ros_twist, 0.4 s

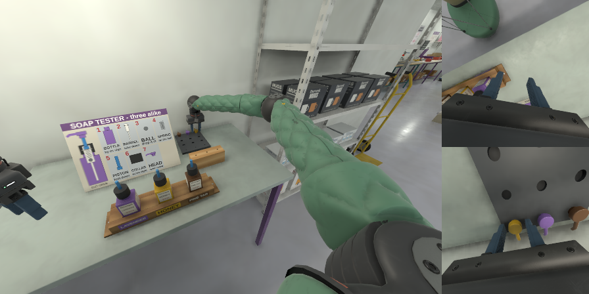R 1046 -284 35, 17 0 -99, 1 100 0, 41. L 519 284 212, -1 0 -100, 61 79 -1, 51. Base. Camera 143 -37 540, 73 -36 -58, -44 -90 1

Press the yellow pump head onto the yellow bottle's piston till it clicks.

right_twist: {linear: {x: -0.001, y: -0.001, z: -0.002}, angular: {x: 0.00, y: 0.00, z: 0.02}}
right_gripper: {position: 0.019}
left_twist: {linear: {x: 0.000, y: 0.000, z: 0.000}, angular: {x: 0.00, y: 0.00, z: 0.00}}
left_gripper: {position: 0.051}
cmd_vel: {linear: {x: 0.000, y: 0.000}, angular: {z: 0.000}}
